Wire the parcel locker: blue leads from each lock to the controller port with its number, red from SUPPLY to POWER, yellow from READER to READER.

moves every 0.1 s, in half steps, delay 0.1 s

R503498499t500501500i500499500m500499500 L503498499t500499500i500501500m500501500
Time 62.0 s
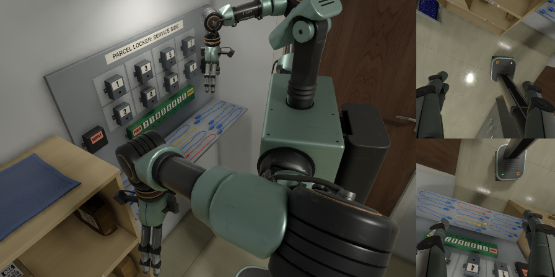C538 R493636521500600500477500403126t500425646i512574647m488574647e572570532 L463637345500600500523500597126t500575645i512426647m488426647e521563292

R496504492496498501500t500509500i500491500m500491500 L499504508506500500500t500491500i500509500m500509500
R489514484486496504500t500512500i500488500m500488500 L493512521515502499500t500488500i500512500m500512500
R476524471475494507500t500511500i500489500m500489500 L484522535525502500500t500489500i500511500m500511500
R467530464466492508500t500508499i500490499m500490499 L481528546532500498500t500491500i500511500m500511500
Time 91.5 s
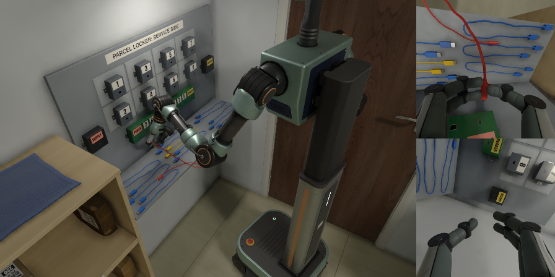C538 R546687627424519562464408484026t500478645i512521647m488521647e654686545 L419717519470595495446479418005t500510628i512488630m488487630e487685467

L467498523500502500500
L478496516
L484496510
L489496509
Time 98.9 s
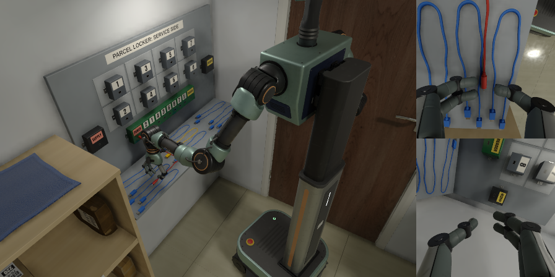C538 R545687627424519562464408484026t500478645i512521647m488521647e654686545 L420746497493599490583500444025t500522629i512479630m488480630e486682453

hold
hold
hold
hold
L497506495503500497500t500496500i500505500m500505500
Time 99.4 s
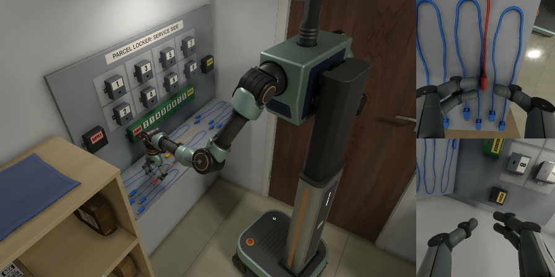C538 R545687627424519562464408484026t500478645i512521647m488521647e654686545 L420747496493599490583500444025t500522629i512479630m488480630e486683453

L494512492508498494500
L492514491510496495500t500496500
L492512491510496495500t500497500i500505500m500505500
L492512491510498495500t500497500i500505500m500505500
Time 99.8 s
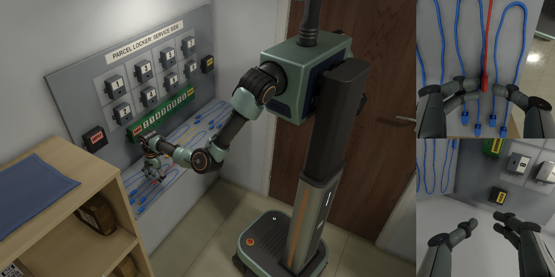C538 R545687627424519562464408484026t500478645i512521647m488521647e654686545 L418750495497600495584500446017t500518629i512484630m488484630e485681452

L494512492510498495500t500497500
L497514495t500497500i500504500m500504500
L499512496t500496500
L502508501t500499500i500500501m500500501
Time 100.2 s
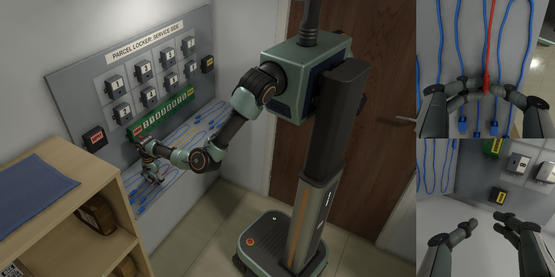C538 R545687627424519562464408484026t500478645i512521647m488521647e654686545 L417753494500600500585500447008t500514629i512489630m488489630e483680451

L502506501t500496497i500504498m500504498
L499502504t500491494i500508496m500508496
L495500509t500493495i500507496m500507496
L491500516t500492495m500508496
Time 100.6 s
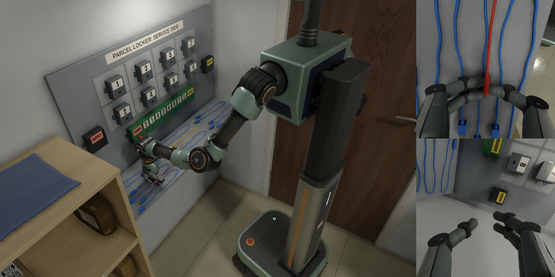C538 R546687627424519562464408484026t500478645i512521647m488521647e654686545 L417754494500600500585500447006t500513629i512490630m488490630e483680452

L489500522t500491495i500507496
L487500521i500508496
L487500521t500490494m500508496
L487500521t500491495
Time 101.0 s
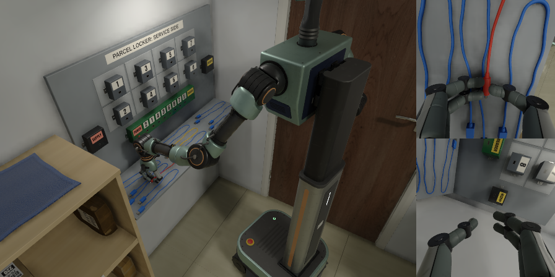C538 R546687627424519562464408484026t500478645i512521647m488521647e654686545 L414754498500600500585500447006t500513629i512490630m488490630e481680457

L487500519i500507497
L489500515500500500500t500492495i500506497m500507497
L494498513t500494497i500505498m500505498
L498494508t500498499i500502499m500502499
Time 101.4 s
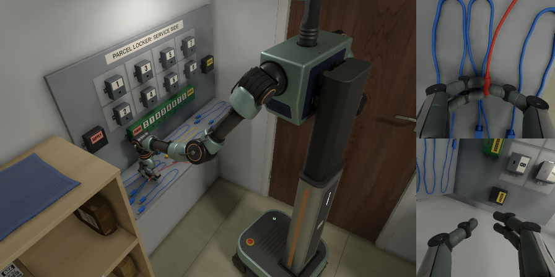C538 R546687627424519562464408484026t500478645i512521647m488521647e654686545 L411754502500600500585500447006t500513629i512490630m488490630e479679463

L501486503t500501500i500499500m500499500
L503478503494500504500t500502500i500498500m500498500
L508472507489500507500t500504500i500496500m500496500
L513472513487500508500t500508500i500490500m500490500
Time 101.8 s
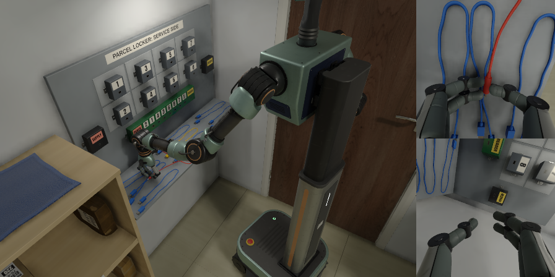C538 R545687627424519562464408484026t500478645i512521647m488521647e654686545 L411752504498600498585500447008t500514629i512489630m488489630e479679464

L513474513487500508500
L508484509490500505500
hold
hold
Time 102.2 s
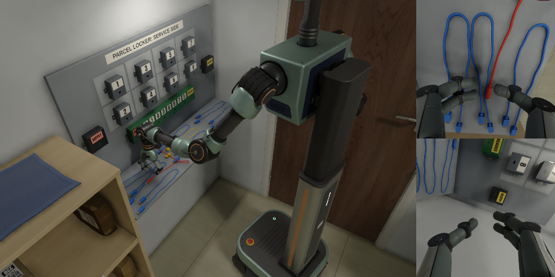C538 R546687627424519562464408484026t500478645i512521647m488521647e654686545 L413747506494599490585500447024t500522629i512481630m488481630e482681466

hold
L503498499
hold
hold
L497506482500504500500
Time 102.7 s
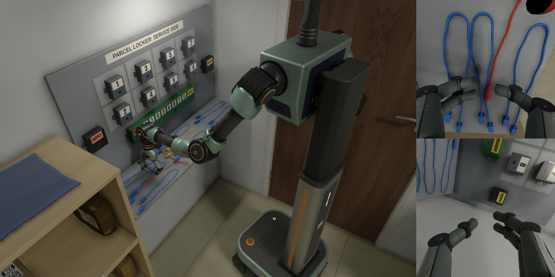C538 R545687627424519562464408484026t500478645i512521647m488521647e654686545 L413747505494599490585500447025t500522629i512480630m488480630e482681466

L492516466500508500500
L491522457500512500500
L490522459502512501500t500498500
L493522475i500501500m500501500
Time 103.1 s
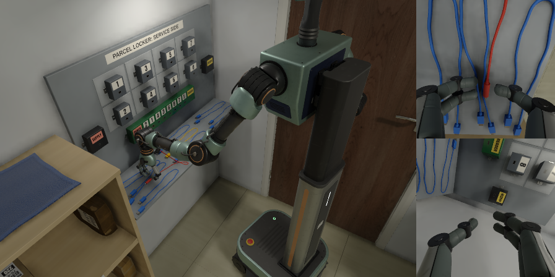C538 R545687627424519562464408484026t500478645i512521647m488521647e654686545 L411751499493599490581500441025t500522629i512480630m488480630e481681463

L499522489t500495500i500504500m500504500
L502516501t500497499i500502499m500502499
L502508501t500491496i500507497m500507497
L504508499t500499499i500501500m500501499
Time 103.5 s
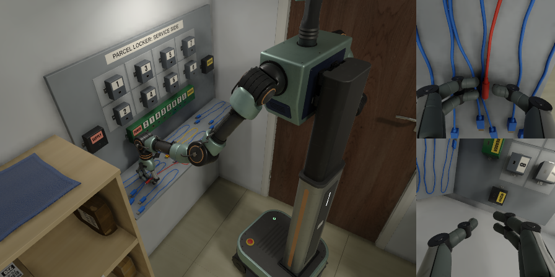C538 R546687627424519562464408484026t500478645i512521647m488521647e654686545 L410755497493599491580501440018t500518629i512482629m488482630e481680462

L504506499498500499500t500493496i500506498m500507497
L505504497t500503503i500500503m500499502
Lt500498500i500501501m500502500
Lt500493497i500506499m500506498
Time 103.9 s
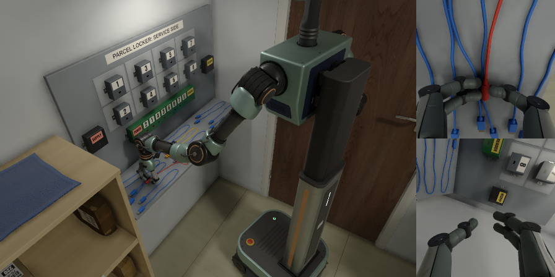C538 R546687627424519562464408484026t500478645i512521647m488521647e654686545 L410755498492599491580501440011t500514627i512486627m488486629e481680462

Lt500497501i500501503m500503501
Lt500498502i500501503
Lt500498500i500500502m500502500
Lt500489494i500507498m500509496
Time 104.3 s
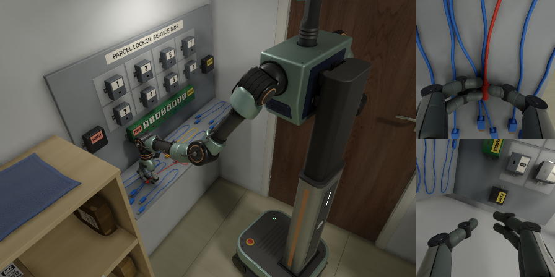C538 R546687627424519562464408484026t500478645i512521647m488521647e654686545 L410755498492599491580501440007t500512628i512487628m488488630e481680462

Lt500482487i500514493m500515491
Lt500481486i500515492m500517490
L505504497
L505494497t500481485i500516492
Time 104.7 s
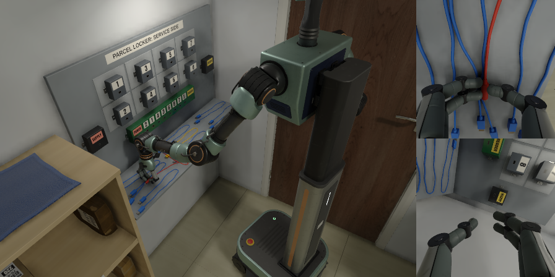C538 R546687627424519562464408484026t500478645i512521647m488521647e654686545 L410755498492599491580500440006t500511629i512487628m488488630e481680462

L506484496
L506470496t500480485m500518490
L508464494
L508472496
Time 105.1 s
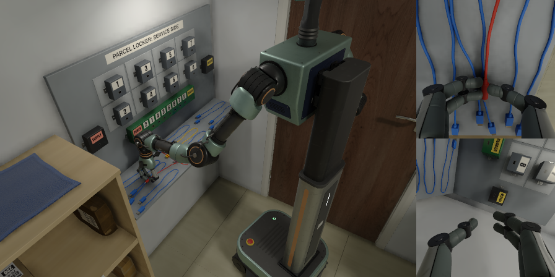C538 R545687627424519562464408484026t500478645i512521647m488521647e654686545 L411751497493599490580500440005t500511629i512488629m488488630e481680460

hold
hold
hold
hold
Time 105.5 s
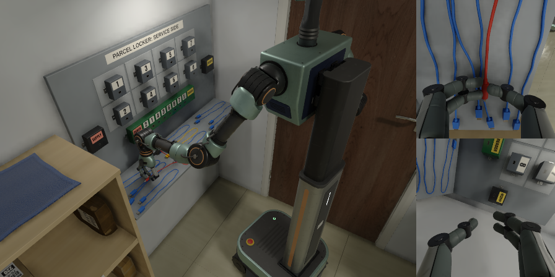C538 R546687627424519562464408484026t500478645i512521647m488521647e654686545 L411749497493599490580500440005t500511630i512488629m488488631e481680459

hold
R504504487496506511500 L510482489503508499500
R503508478491512520500 L516466478507516498500
R502506480493512516500 L518456472509526497500
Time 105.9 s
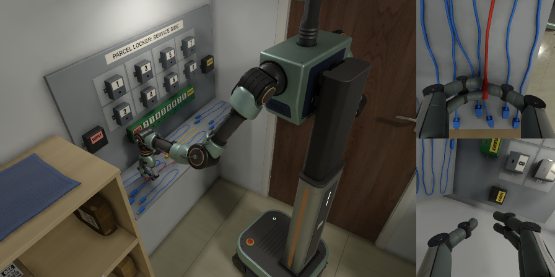C538 R546688626425516564468406487026t500478645i512521647m488521647e653687542 L412747496493599491578500437005t500511630i512488629m488488631e482680457

L515458473513534494500
R503500499 L513458481513538494500
L511458487513538494500
L511458487512538495500
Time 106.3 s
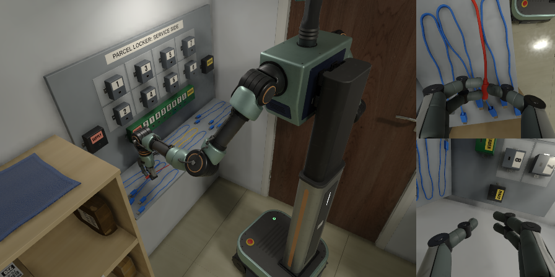C538 R545689624427514567472404490026t500478645i512521647m488521647e648688534 L415739491496600501561503421005t500511630i512488629m488488631e481676443

L509460484511538497500
L510458482511536497500
L509454484511538497500
L509448486511538499500
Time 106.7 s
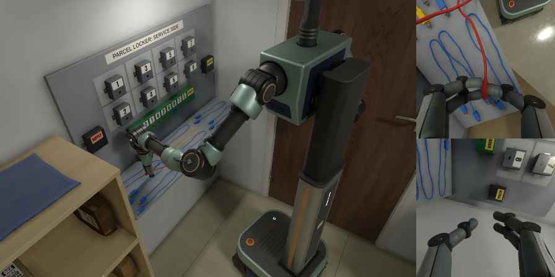C538 R546689624427514567473404490026t500478645i512521647m488521647e649688534 L417730488500600510538509408005t500511630i512488629m488488631e478668432

L509442486509538499500
L506444487508538501500
L501452490508540502500
L500466494507538504500
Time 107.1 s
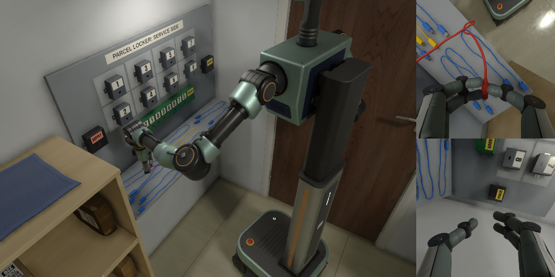C538 R546689624427514567472404490026t500478645i512521647m488521647e649688534 L418720486503599516511515402005t500511630i512488629m488488631e474656423

L499474496508538507500
L497476497508538509500
L492474498507538511500
L484472499505536512500
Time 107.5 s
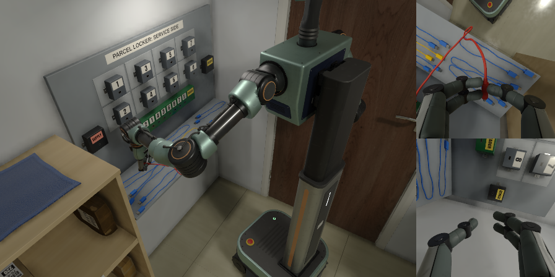C538 R546689624427514567472404490026t500478645i512521647m488521647e649688534 L417715485503598520483520403005t500511630i512488629m488488631e472647419

L474470496501536515500
L459460491498534518500
L442450485496532520500
L425442480491528520500
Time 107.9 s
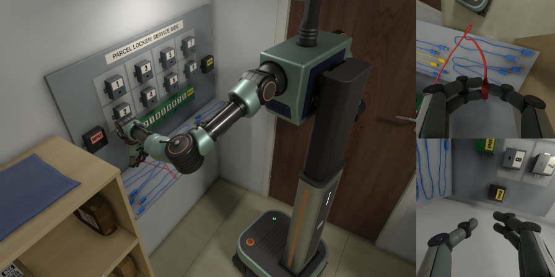C538 R546689624427514567472404490026t500478645i512521647m488521647e649688534 L409708484497598520458517411005t500511630i512488629m488488631e470643418

L417440477489522522500
L418444480488512517500
L425450486487506513500
L438462497491502508500
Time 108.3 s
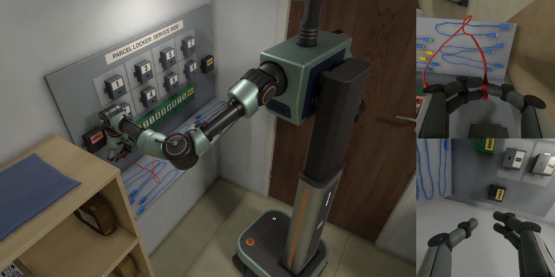C538 R546689624427514567472404490026t500478645i512521647m488521647e649688534 L392696479487598514445505417005t500511630i512488629m488488631e466646425

L456476507494502504500
L470484513496502501500
L479488518
L488492517
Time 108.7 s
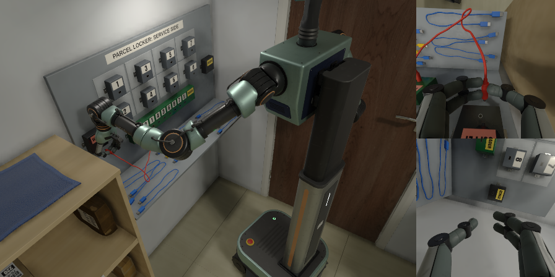C538 R545689624427514567472404490026t500478645i512521647m488521647e649688534 L383692481486598511443501418005t500511630i512488629m488488631e462651439

L494496513498500499500
L498496506
hold
L503496499499500502500
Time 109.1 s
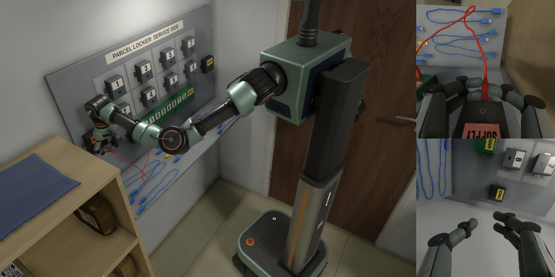C538 R546689624427514567472404490026t500478645i512521647m488521647e649688534 L381692483486599510443501418005t500511630i512488629m488488631e460652446

hold
hold
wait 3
L506496502
hold
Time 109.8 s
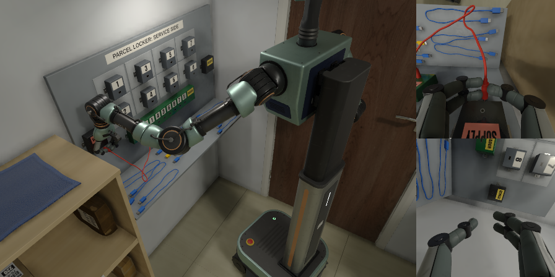C538 R546689624427514567472404490026t500478645i512521647m488521647e649688534 L381692483486598510443500418005t500511630i512488629m488488631e460652446

hold
hold
L494494504498500499500
L488494511497500497500
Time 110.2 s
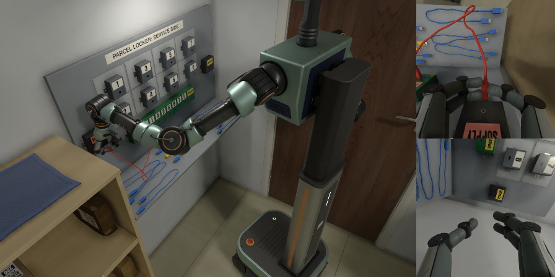C538 R546689624427514567472404490026t500478645i512521647m488521647e649688534 L381692483486599510443500418005t500511630i512488629m488488631e460652446

L486494517
L488494517497500495500
L489494513
L493494508
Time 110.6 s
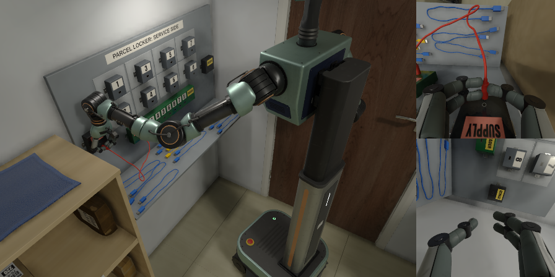C538 R545689624427514567472404490026t500478645i512521647m488521647e649688534 L377691486489599508443500418005t500511630i512488629m488488631e458651454

L494496504499500502500
L496496505
L496498505
L496498505
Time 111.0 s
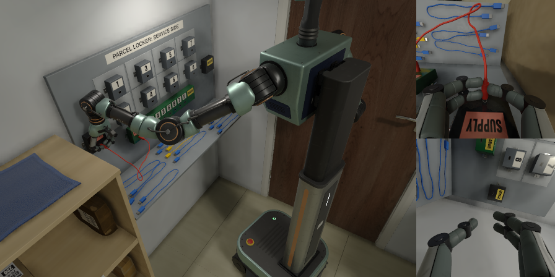C538 R546689624427514567472404490026t500478645i512521647m488521647e649688534 L376691487489599508443500418005t500511630i512488629m488488631e456650458

hold
hold
hold
hold
L499498504
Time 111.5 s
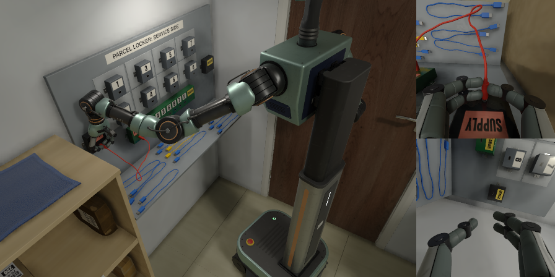C538 R546689624427514567472404490026t500478645i512521647m488521647e649688534 L375691488489599508443500418005t500511630i512488630m488488631e456649459

L496498505
L493498508
L491498508
L489500509
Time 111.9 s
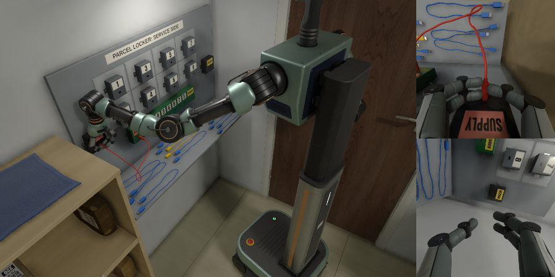C538 R546688624427514567473404490026t500478645i512521647m488521647e649688534 L375691488489599508443500418005t500511630i512488630m488488631e456649461

L489500509
L489500507
L491500508
hold
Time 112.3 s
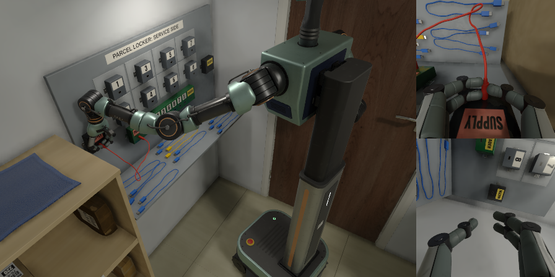C538 R546688624427514567473404490026t500478645i512521647m488521647e649688534 L374691488489599508443500418005t500510630i512488630m488488631e455648463

hold
L496498501t500485488i500512493m500514492
L501498496t500494497i500504498m500505498
L504498495t500501500i500499500m500499500
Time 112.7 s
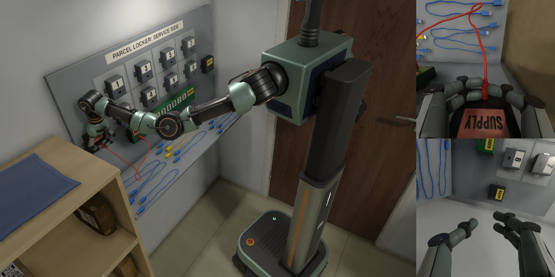C538 R546689624427514567473404490026t500478645i512521647m488521647e649688534 L374691488489599508443500418005t500510630i512488630m488488631e455648463

L506498496t500502500i500498500m500498500
L506498496t500504500i500496500m500497500
L508498496t500505500i500495500m500496500
L508492494t500512500i500491500m500489500
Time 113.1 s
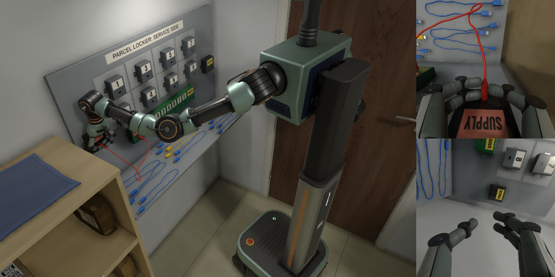C538 R546689624427514567472404490026t500478645i512521647m488521647e649688534 L374691488489599508443500418010t500513630i512486630m488486631e456649460

L513484492t500509500i500494501m500491500
L522474478500498500500m500495500
L535466465501494503500
L550454455503490505500i500499500
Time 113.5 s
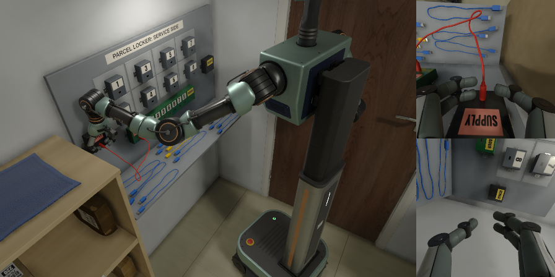C538 R545689624427514567472404490026t500478645i512521647m488521647e649688534 L377688485488599508444500417027t500522630i512479631m488478631e456650456

L569444455501484504500
L583438477499478502500
L590440500498472499500
L585448517497468501500
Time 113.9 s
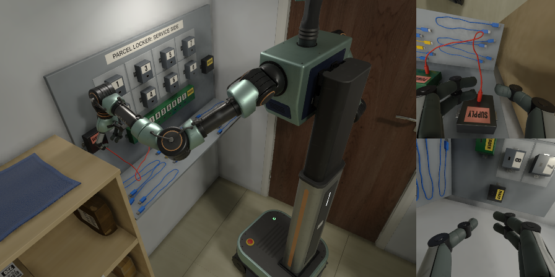C538 R546688624427514567472404490026t500478645i512521647m488521647e649688534 L391677478484599506455498411027t500523630i512479631m488478631e461645434

L574458520495466503500
L562468516494464506500
L553476511494464511500
L547484509496466513500
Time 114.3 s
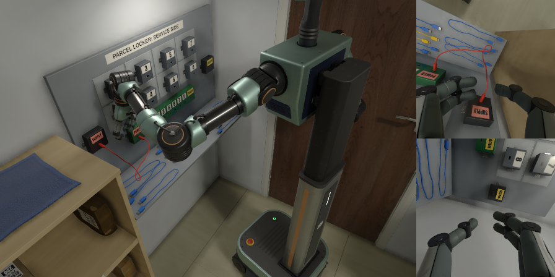C538 R546689624427514567472404490026t500478645i512521647m488521647e649688534 L404670481480598497478493403027t500523630i512478631m488478631e463636423

L544488508495468515500
L538492506496470518500
L534496507499470523500
L530498505501472523500
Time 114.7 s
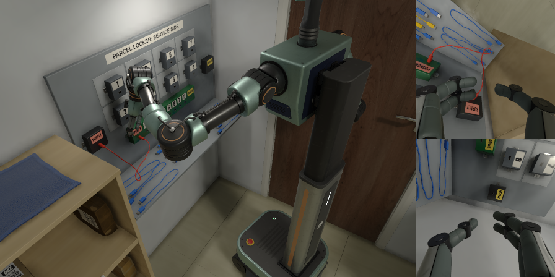C538 R546689624427514567472404490026t500478645i512521647m488521647e649688534 L412668483469594489501488401027t500523630i512478631m488478631e464631420

L530500505501474521500
L524498504502480520500
L518498504503486516500
L510498501501492509500
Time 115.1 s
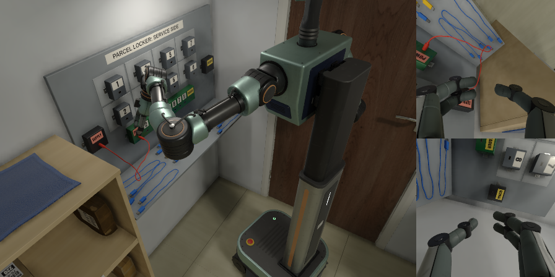C538 R546689624427514567472404490026t500478645i512521647m488521647e649688534 L417668484457589483519491402027t500523630i512478631m488478631e465628418

hold
hold
hold
L503496499
